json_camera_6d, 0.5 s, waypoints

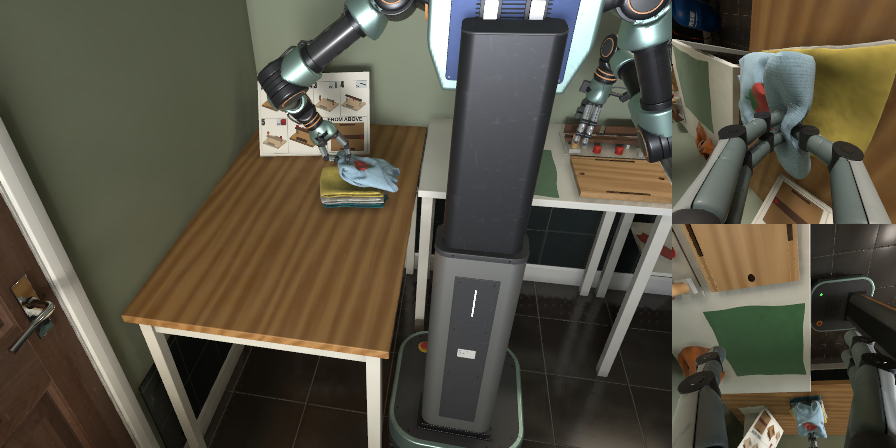R 703 -282 1476, -12 72 68, -29 63 -72, 126, tips 0 -75 146, 12 74 147, -12 74 146. L 28 -211 1648, 61 64 47, -79 48 37, 0, tips 0 13 145, 12 -4 147, -12 -1 146. Base. Camera 1740, -5 -80 -60
{"right": {"position": [0.703, -0.282, 1.476], "rotation": [0.951, 0.277, -0.133, -0.285, 0.633, -0.720], "gripper": 0.126, "thumb": [0.000, -0.075, 0.146], "index": [0.012, 0.074, 0.147], "middle": [-0.012, 0.074, 0.146]}, "left": {"position": [0.028, -0.211, 1.648], "rotation": [-0.011, 0.603, -0.798, -0.795, 0.479, 0.373], "gripper": 0.000, "thumb": [0.000, 0.013, 0.145], "index": [0.012, -0.004, 0.147], "middle": [-0.012, -0.001, 0.146]}, "base": [0.000, 0.000, 0.000]}

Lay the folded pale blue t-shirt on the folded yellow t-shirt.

{"right": {"position": [0.703, -0.282, 1.476], "rotation": [0.951, 0.278, -0.133, -0.285, 0.633, -0.720], "gripper": 0.126, "thumb": [0.000, -0.075, 0.146], "index": [0.012, 0.074, 0.147], "middle": [-0.012, 0.074, 0.146]}, "left": {"position": [0.021, -0.208, 1.651], "rotation": [-0.011, 0.603, -0.798, -0.789, 0.485, 0.377], "gripper": 0.000, "thumb": [0.000, -0.007, 0.135], "index": [0.012, 0.013, 0.138], "middle": [-0.012, 0.015, 0.138]}, "base": [0.000, 0.000, 0.000]}
